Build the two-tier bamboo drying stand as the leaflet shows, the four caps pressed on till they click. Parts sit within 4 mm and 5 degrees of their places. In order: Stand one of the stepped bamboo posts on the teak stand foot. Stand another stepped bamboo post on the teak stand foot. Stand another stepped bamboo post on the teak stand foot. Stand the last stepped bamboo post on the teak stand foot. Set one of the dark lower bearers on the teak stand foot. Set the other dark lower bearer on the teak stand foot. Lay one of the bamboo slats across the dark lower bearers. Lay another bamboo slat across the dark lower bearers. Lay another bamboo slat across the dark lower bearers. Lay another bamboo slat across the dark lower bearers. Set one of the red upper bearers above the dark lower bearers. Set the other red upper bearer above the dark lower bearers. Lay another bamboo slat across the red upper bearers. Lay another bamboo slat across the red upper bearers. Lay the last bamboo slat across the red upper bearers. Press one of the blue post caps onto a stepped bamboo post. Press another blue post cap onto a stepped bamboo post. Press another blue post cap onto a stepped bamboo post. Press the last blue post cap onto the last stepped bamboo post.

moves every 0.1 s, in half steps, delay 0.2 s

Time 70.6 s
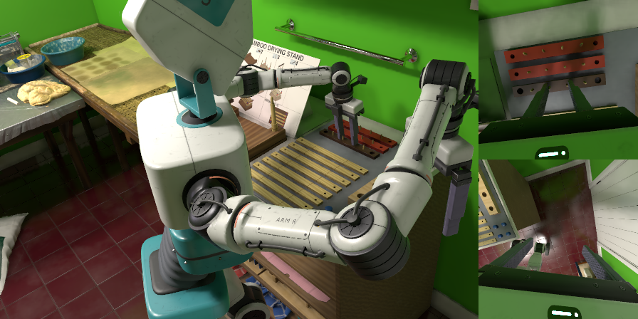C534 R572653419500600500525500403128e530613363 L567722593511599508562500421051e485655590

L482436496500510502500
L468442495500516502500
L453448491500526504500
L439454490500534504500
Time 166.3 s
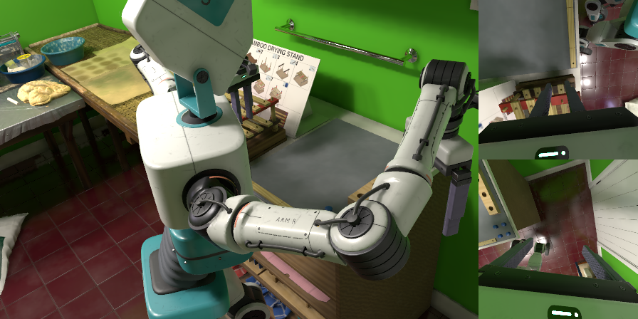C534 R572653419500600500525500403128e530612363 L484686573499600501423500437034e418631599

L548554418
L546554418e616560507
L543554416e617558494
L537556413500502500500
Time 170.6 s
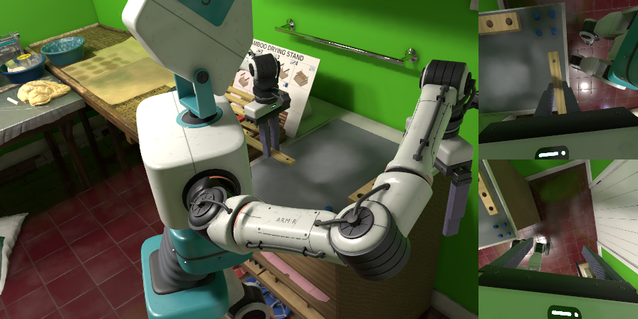C534 R572653419500600500525500403128e530612362 L498683534498600501425499434023e470636600

L459486592
L454492594502500500500
L451496592
L447498589
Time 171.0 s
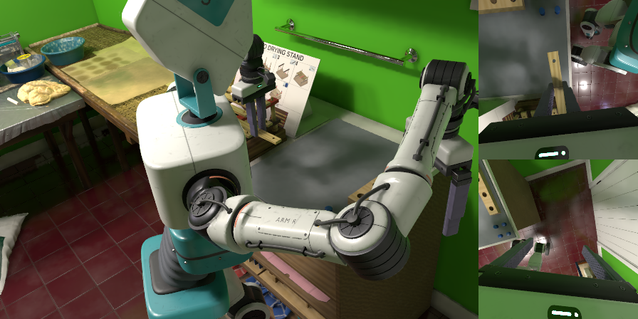C534 R572653419500600500525500403128e530613362 L489679554498600500425499434023e440636604

L447498589502500500500
L447498589502502498500
L445498589e393486447
L445498589500500500500e405464440
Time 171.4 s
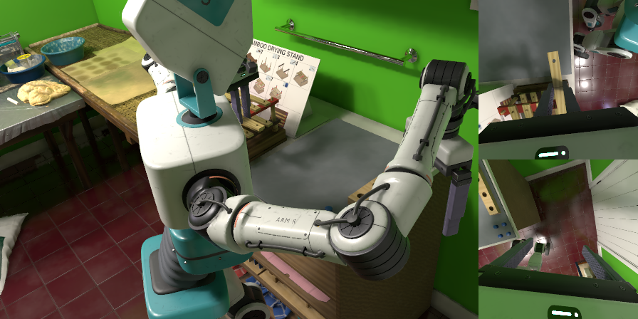C534 R572653419500600500525500403128e530613362 L477678574499600500425499434023e410634596

L447500589e422454440
L450504581e443466450
L455508568e459488464
L469510549502502500500e478500480
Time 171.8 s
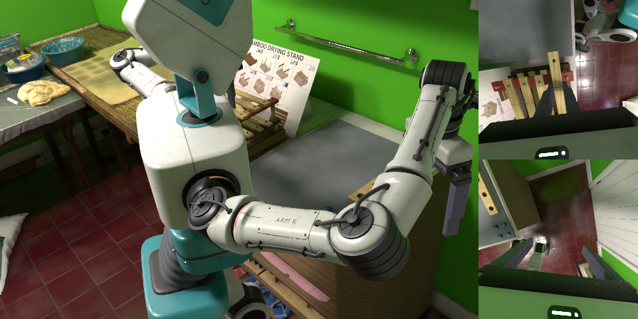C534 R572653419500600500524500403128e530613362 L465678592500600499425499434023e393627584

L483510530
L493506513502500500500
hold
hold
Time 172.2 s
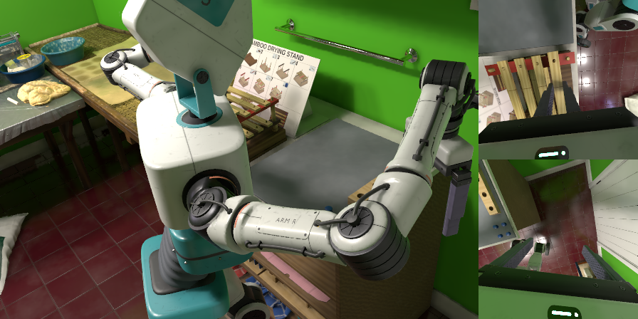C534 R572653419500600500524500403128e530613363 L461680600500600499424500435023e389627580

hold
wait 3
L500506502
L500514502
L500522500
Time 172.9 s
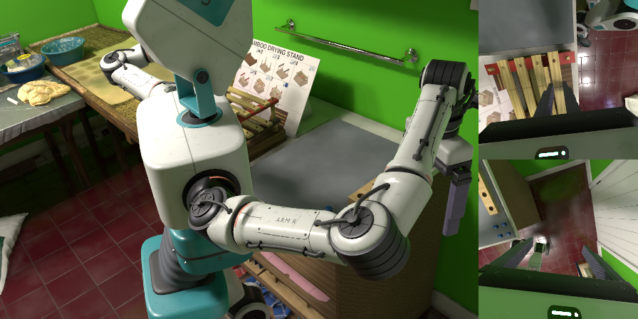C534 R572653419500600500525500403128e530613363 L461680600500600500424500435023e389627580

L500524500
L500522500
L500520500
hold
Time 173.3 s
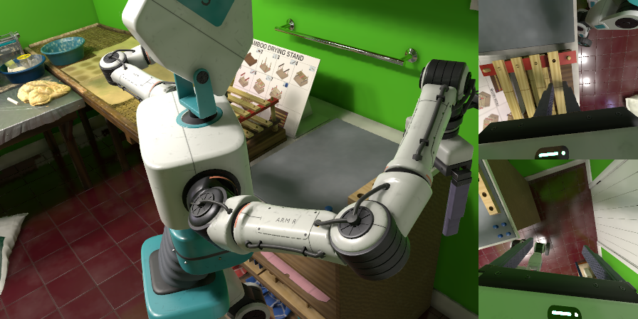C534 R572653419500600500525500403128e530613363 L461685600500600500424500435023e389627580

L500502500
L500502500
hold
L500502500500500502510
L500502500500500502508
hold
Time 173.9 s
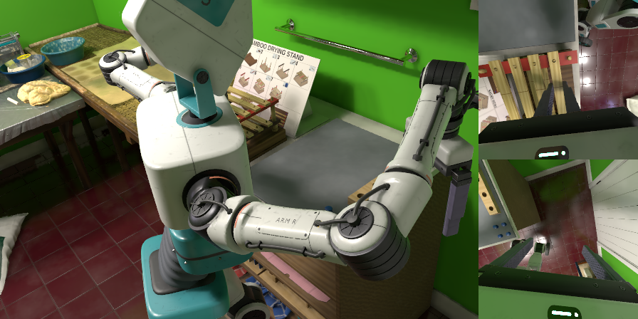C534 R572653419500600500525500403128e530613363 L461687600500600500424500435023e389627580

hold
hold
hold
hold
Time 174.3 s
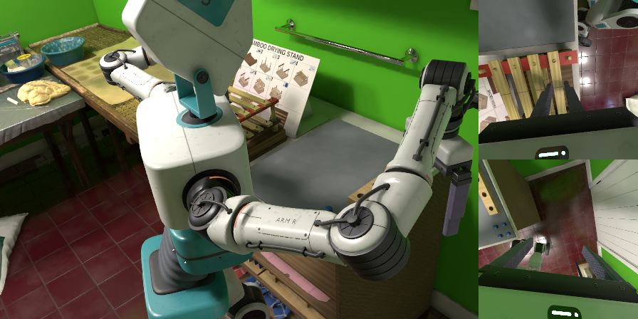C534 R572653419500600500524500403128e530613363 L461687600499600500424499435031e389627580

hold
L500488500
L500474500
L504462496
L509458489500496500500e506486505
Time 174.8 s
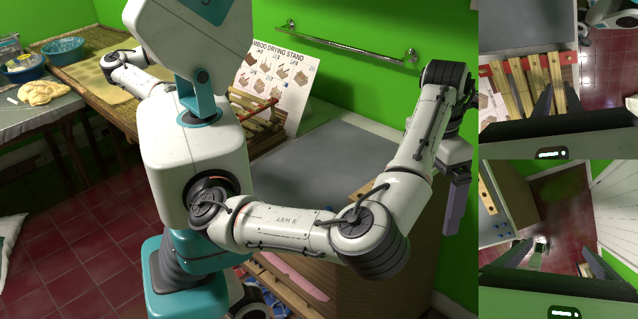C534 R572653419500600500524500403128e530613363 L461684600499600500424499435031e389626580

L522468476502488498500e513478507
L536484459502480498500e521486516
L552502443500472498500e533496529
L565516430500466496507
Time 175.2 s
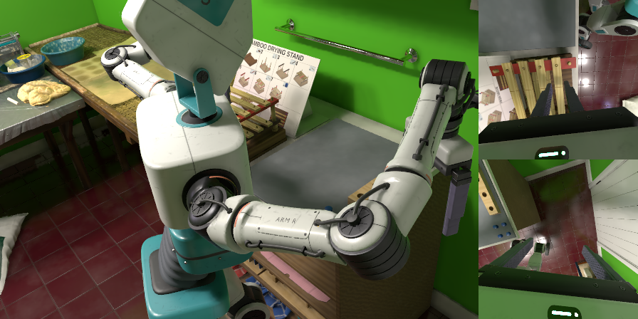C534 R572653419500600500525500403128e530612362 L465677595500600501430501429031e392623583

L570524425500464496500
L570530425500464496500
L570534425500464496500
L570536425499464494500
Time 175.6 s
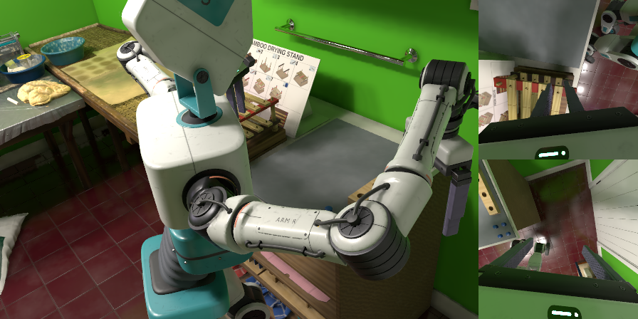C534 R572653419500600500524500403128e530612362 L480682579502600503451504413038e406625593

L568536424499462494500
L566536424498462496500
L566536422498464496500
L566538422501464494500e643576498
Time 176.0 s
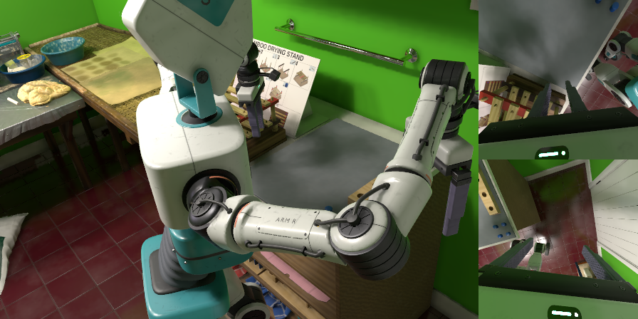C534 R572653419500600500525500403128e530612363 L495690562504600504477505403038e433639603

L564538420501462494500e632556485
L562538420499462494500e621532474
L560538418499464494500e614510467
L560538420499464494500e606504460
